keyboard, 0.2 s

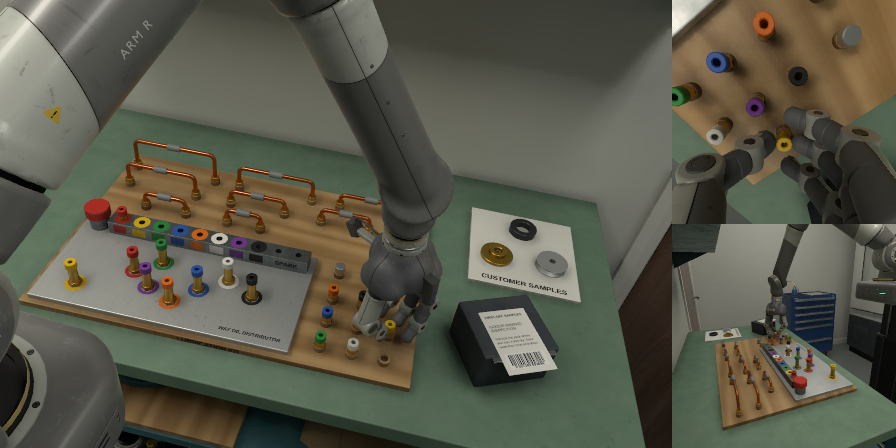R 152 708 598, 5 100 5, 76 -7 64, 16, tips 0 -20 176, 30 8 178, 0 18 178, -30 8 178. Base. Camera 758, 6 65 75, 100 -9 0

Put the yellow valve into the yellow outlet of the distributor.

> r1 x16 thumb 0 3 -1 index 0 1 0 middle 0 -2 -1 ring 0 2 -1
